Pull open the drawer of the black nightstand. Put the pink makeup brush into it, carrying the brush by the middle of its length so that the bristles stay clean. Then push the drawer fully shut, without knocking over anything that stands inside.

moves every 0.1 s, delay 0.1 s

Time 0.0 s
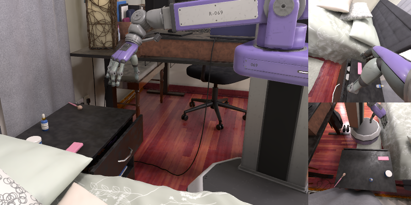C521 R474583525500600500439500421093t515490622i521603619m504605623r487605619l472601598e511529539

hold
Rm500499500
Ri498500500m500485501r500493502l500498501
Ri496500500m500461494r500464501l501481507
Ri495500500m501442477r501442485l504457503
Rm502447465r503438464l509439482
Rm502469470r504459461l509450468
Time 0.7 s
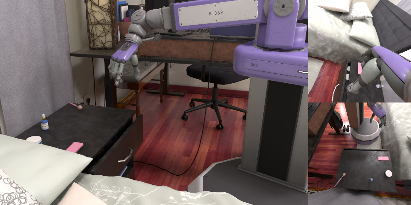C521 R474583525500600500439500421071t515490622i517603619m505549605r488549608l475560603e511529539

Ri499500500m501488483r503482471l507472470
Rm501497493l503492483
hold
R500501500500502500500l501500497
R500503500500505500500r500500498
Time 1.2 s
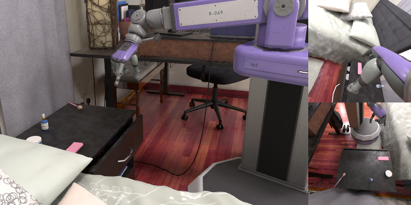C521 R474583525500600500438500421065t515490622i516603619m506537587r491531580l481533572e511530538

R498507502500510500500l501500499
R495512505499517499500
R491517508499522499500
R488519510500525499500
R486520510500527499500
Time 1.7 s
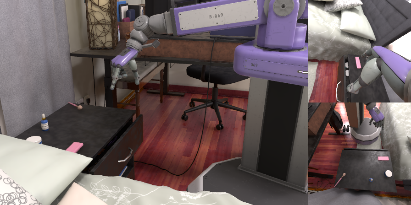C521 R471590528502600499417501444065t515490622i516603619m506537587r491531579l482533571e513535537

R486520509500528500500
R488521508500528500500
R490520507500528500500
R492520506499528499500
R494520505499528499500
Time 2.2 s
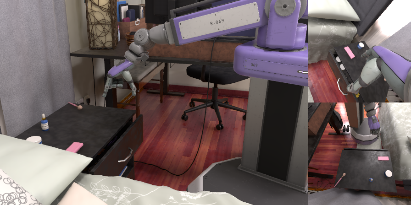C521 R465601532502600496400502492065t515490622i516603619m506537587r491531579l482533571e513544532

R497520503500528500500
R500520502500528500500
R503520501500528499500
R506521500500528499500
R509521499500528499500
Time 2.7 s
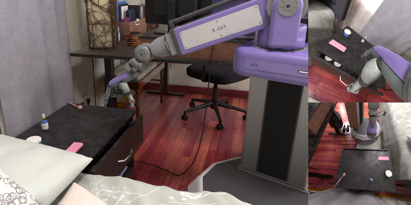C521 R465612534501600493409503541065t515490622i516603619m506537587r491531579l482533571e514552522

R512521499500528498500
R516520499500528498500
R519520500500528499500
R517520500499528499500
R512520502499528499500
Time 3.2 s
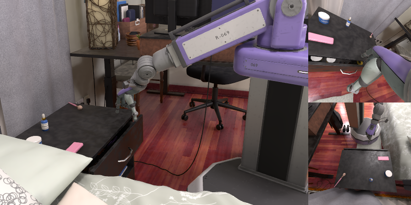C521 R473623533499600492440506580065t515490622i516603619m506537587r491531579l482533571e515560513

R506519503499526499500
R502518503500524499500
R500514502500519499500
R500509501500513499500
R500504501500507499500
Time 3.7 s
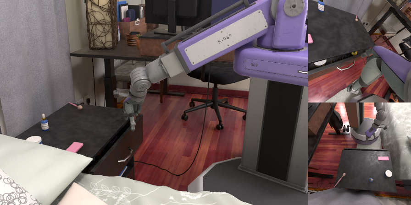C521 R475632535497600492474507596065t515490622i516603619m506537587r491531579l482533571e508568510

hold
hold
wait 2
R500500500
R500504500e500504501
R500510500e500511500
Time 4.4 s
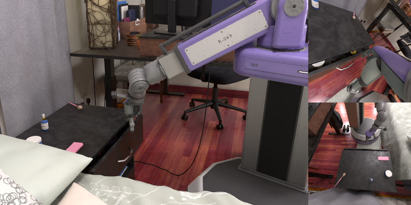C521 R475632535498600492476507597065t515490622i516603619m506537587r491531579l482533571e508569510

R500517500e500518500
R501523500e500523500
R501527500e500527500
R500528500e500528500
R500526500e499525500
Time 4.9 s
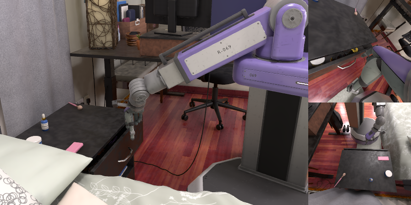C521 R475644535498600492476507597065t515490622i516603619m506537587r491531579l482533571e508581510

R500520500e499520500
R500519500e500520500
R500522500e500522501
R500518500e500519500
R500518499e500519500
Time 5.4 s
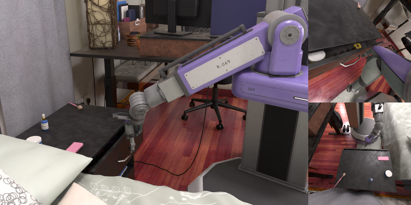C521 R475656535498600492476507597065t515490622i516603619m506537587r491531579l482533571e507592510

R501521499e500522500
R500522500e500523500
R500517500e500518501
R500510500e500511500
R500504500
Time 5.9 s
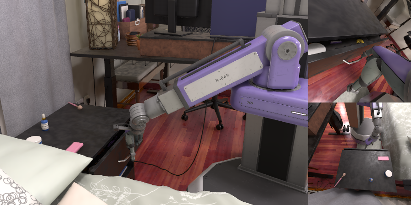C521 R475665535498600492476507597065t515490622i516603619m506537587r491531579l482533571e508602510

hold
hold
hold
R499503500
R497506500
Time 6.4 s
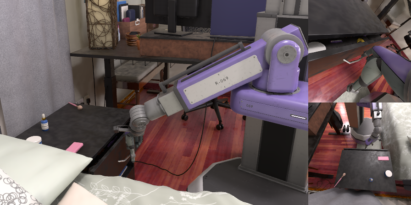C521 R474666535498600492476507597065t515490622i516603619m506537587r491531579l482533571e508602510

R494511500
R493515500499501500500
R495517500
R497517500500500500500
R498516499
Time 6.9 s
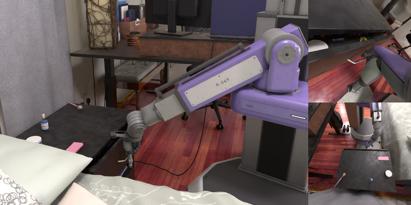C521 R472674535498600491477508597065t515490622i516603619m506537587r491531579l482533571e504609510

R500514498
R503510498
R507505497
R510501497
R513500496
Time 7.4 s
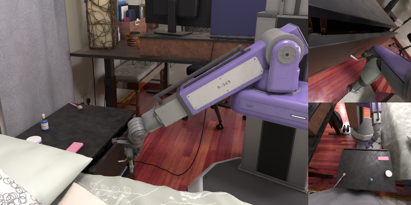C521 R474678534498600492476507597066t515490622i518605618m506537587r491531579l482533571e506613509

R518500495
R523500493i497497501
R525500493i496497501
R524500493i496496501
R518500495i496496501
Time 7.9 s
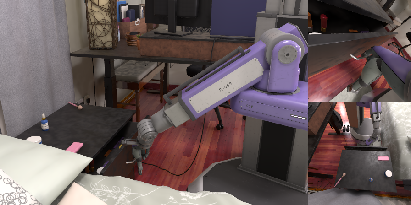C521 R484678531497600492476507597066t515490622i517605618m506537587r491531579l482533571e516612507

R512500497
R506499498
hold
R501500500
hold
R501499500
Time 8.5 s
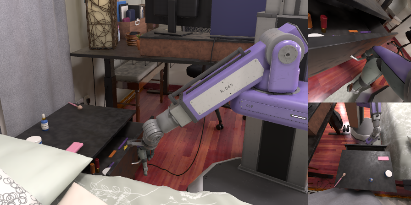C521 R487678530498600492476508597065t515490622i515603619m506537587r491531579l482533571e518611506

R500494500
R499489501
R499483502
R499479502i500499500
R498472500499502497500i502501500
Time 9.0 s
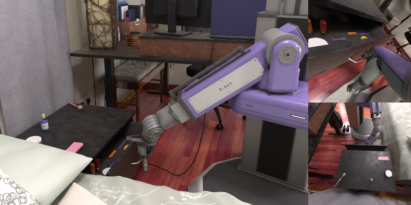C521 R487672530498600492476508597064t515490622i513601619m506537587r491531579l482533571e519606506

R496466499498503494500i502502500
R495459498497504491500
R495455497497505490500
R494459497497505490500
R493469498498504491500
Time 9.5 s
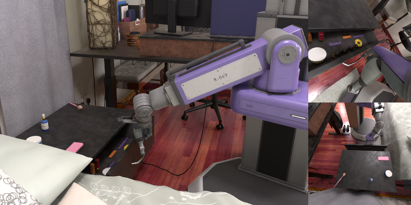C521 R485651529511598487485515598065t515490622i515603619m506537587r491531579l482533571e510588507

R491481500498504492500
R488490501498505491500
R479494504496507487500
R471496506495508482500
R470499506495509481500
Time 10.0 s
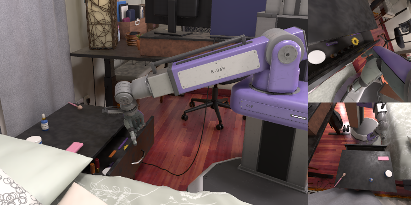C521 R477645530530593479500522598065t515490622i515603619m506537587r491531579l482533571e489584511

R474502505495508484500
R482504504497505489500
R489507502498503494500
R495513501
R498518501
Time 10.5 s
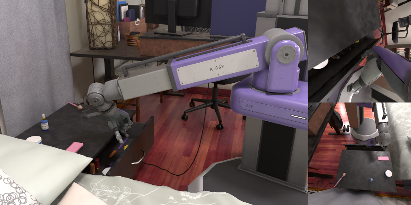C521 R469648532544585471513526596065t515490622i515603619m506537587r491531579l482533571e470589516

R500518500
R501514499
R504507499
R506502498
R510500497
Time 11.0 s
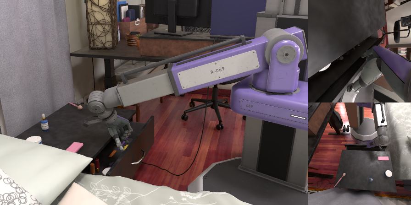C521 R470654531544585471513526596065t515490622i515603619m506537587r491531579l482533571e471595516

R513499496
R515499496
R517499495
R524500493
R530500491i497499500
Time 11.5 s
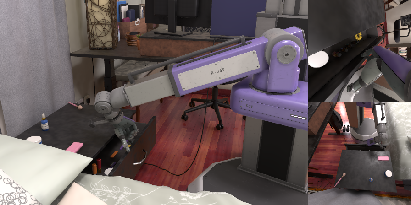C521 R478654529543586471512526596065t515490622i518604619m506537587r491531579l482533571e480594513

R534500490
R535500490i496499500
R536500489i496499500
R536500489i495499500
R535500490500501499500
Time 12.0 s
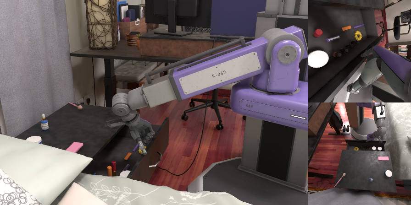C521 R495654524543586472512526596065t515490622i517603619m506537587r491531579l482533571e496593509

R535500490
R532500491
R526499492i496500499
R518499495
R512499497
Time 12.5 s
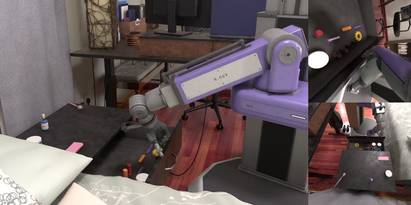C521 R509654520543586471512526596065t515490622i515603619m506537587r491531579l482533571e510592505

R506500498
R503500499
Ri498500500
hold
R500499501t500502500i500498500
R497495502t500506500i501495502
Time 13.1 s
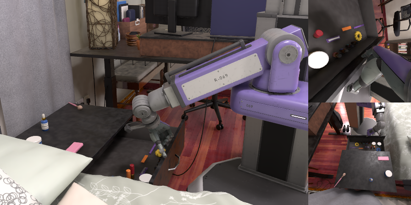C521 R510654519543585471512526596065t515490622i515603618m506537587r491531579l482533571e511592505

R493490504t500509500i501493502
R488482505501497500500t500510500i500491503
R484475505502493500500t500510499i500492502
R481469505504487499500t500511493i500493500
R477465509505481499500t500511487i500491493
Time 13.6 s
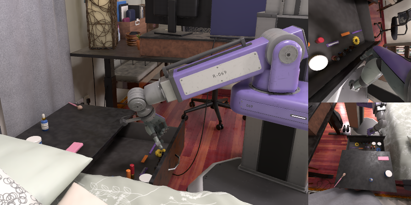C521 R504644522546586478503523597044t515505621i515592622m506537587r491531579l482533571e506584504

R471470519506476500500t500509487i500490488
R465479528507475500500t501509490i501489485
R462485534508475500500t501509494i501490489
R461486536508475500500t502510495i502490494
R462486537507474499500t501510497i501490498
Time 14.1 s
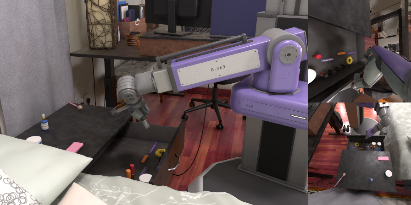C521 R486633537550586510462512592021t517520605i516576606m506537587r491531579l482533571e499577506

R461487538507474500500t501504499i501494500
R461487538508474500500t501504500i501495500
R462486538508474500500t500502500
R462486538508474500500
R462486538508474501500t499499499i500497499r500500499
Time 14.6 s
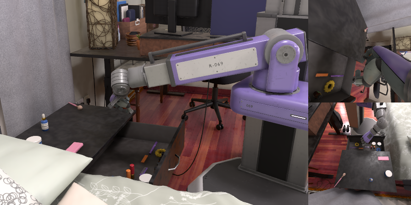C521 R466625558540582541425504566010t517527604i518568605m506537587r491531579l482533571e492575517

R462487538507474501500t500505498i501492497m500499497r500499496l501499498
R463487538507474500500t501501500i499500500m499500500r500500499l501500500
R463487538508474500500t501501501i500502501m500500501
R463486539508473501500
R463486539507473501500l500500501
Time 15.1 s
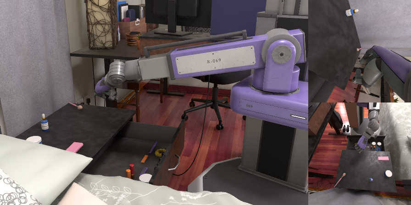C521 R445618578516575564404499526008t518528604i518567605m506536587r491531578l482532570e488573534

R463486539507474500500
R463487539507474500500
R464487540507474501500
R464486541507474501500
R464485541508474501500
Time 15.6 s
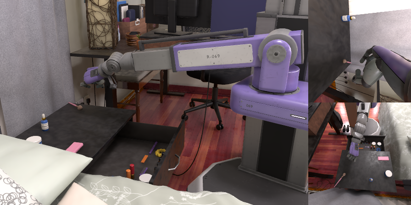C521 R425611599485567573402500481009t518528604i518567605m507536587r491532578l482532570e481571559

R464485541507474501500
R464486541507474501500
R463485541507475501500
R464485540507477501500
R466487537504485501500
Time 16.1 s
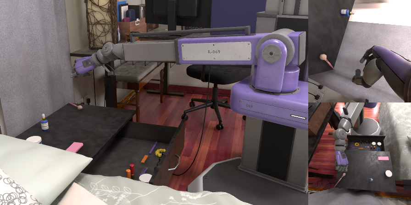C521 R405604620454558567420505441009t518528604i518567605m507536587r491532578l482532570e469567590

R470488531
R478491522
R487494514
R494497506
R498498502
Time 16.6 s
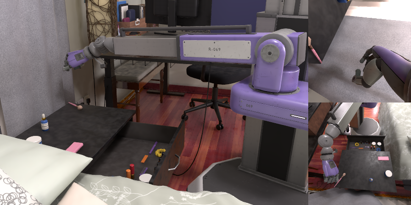C521 R395601630450558565423505437009t518528604i518567605m507536587r491532578l482532570e460565602

hold
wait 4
R501498498
hold
hold
hold
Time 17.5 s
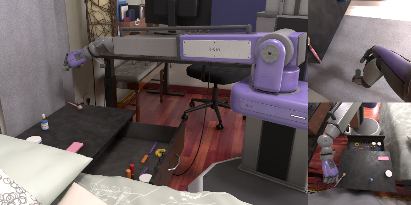C521 R395600630450557565423505437009t518528604i518567605m507536587r491532578l482532570e460565602

R500500500
R500504500e500506500
R500511499e499512500
R500517499e499518500
R500521499e499522500
R501526500e499526501
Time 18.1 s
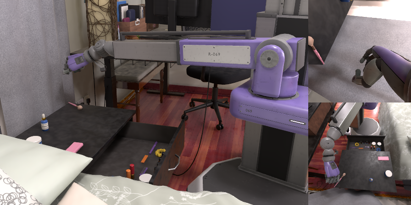C521 R395607630450557565423505437009t518528604i518567605m507536587r491532578l482532570e460572602

R501526500e500527500
R500524500e499525500
R500520499e499521500
R500517499e500519500
R501520499e500521500
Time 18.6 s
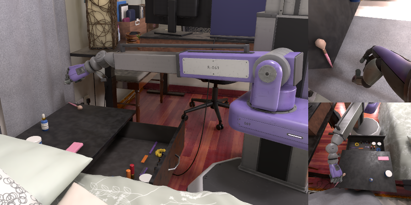C521 R395620630450557565423505437009t518528604i518567605m507536587r491532578l482532570e460584602

R500519499e499520500
R500518500e500520500
R500519500e499520501
R501518500e500520500
R500520499e500522500
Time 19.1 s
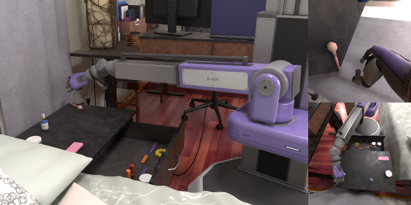C521 R395631630450557565423505437009t518528604i518567605m507536587r491532578l482532570e460595602

R500522499e499523500
R500522499e500523500
R501518500e500519500
R501515500e499516500
R500513500e499515500
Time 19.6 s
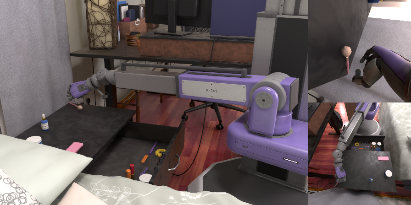C521 R395641630450557565423505437009t518528604i518567605m507536587r491532578l482532570e460606602

R500508499e499510500
hold
hold
hold
hold
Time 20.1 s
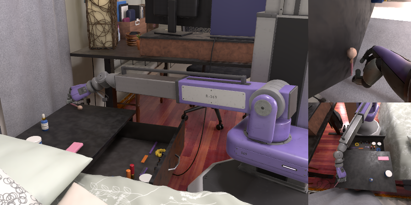C521 R395644630450557565423505437009t518528604i518567605m507536587r491532578l482532570e460608602

hold
R500500500
R500502501
R500504502
R500504502501500500500
R500504501
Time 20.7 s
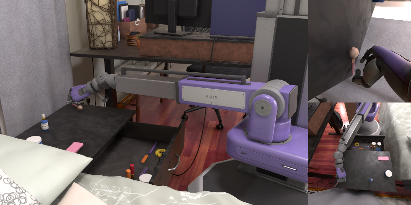C521 R395645631450557565423505437009t518528604i518567605m507536587r491532578l482532570e460610602

R500505501
R500505501
R500505501
R500505501
R500505500
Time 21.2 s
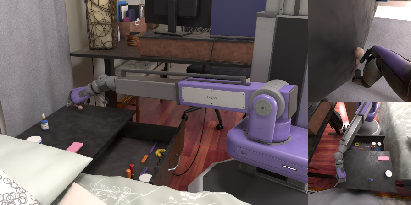C521 R395648632450557565423505437009t518528604i518567605m507536587r491532578l482532570e459612603

R501504500
R501504499
R500505500
R500505500
R500499500
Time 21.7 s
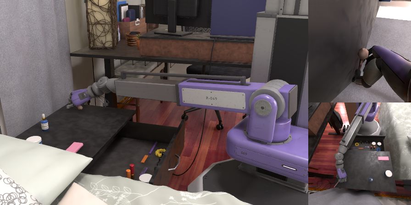C521 R395651632450557566423505437008t518528604i518567605m507536587r491532578l482532570e459615603

Ri500501500
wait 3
Ri499500500
hold
Rt499504500i500497500
Rt500505500i501495500
hold
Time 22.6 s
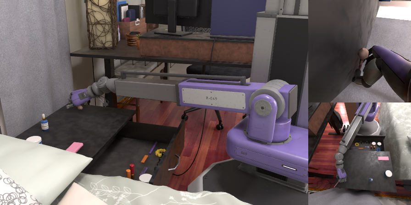C521 R395651632450557566423505437005t517531604i518565605m507536587r491532578l482532570e459614603

Ri501495499
Ri501495499
Rt500501500i501495499
Rt499502500i500495499
Rt499503500i500495499
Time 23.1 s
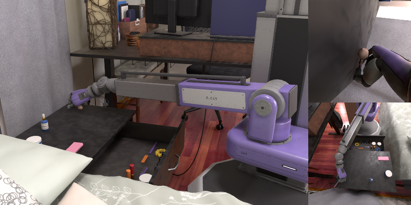C521 R395651632450557566423505437000t518534605i519558604m507536587r491532578l482532570e459614603

Rt500504500i501495499
Rt500501499i500499499
Rt501503497i501497497m500499497r500499497l501500498
Rt501504496i501496496m500498496r500499496l502499496
Ri501496497m500498496r500499496
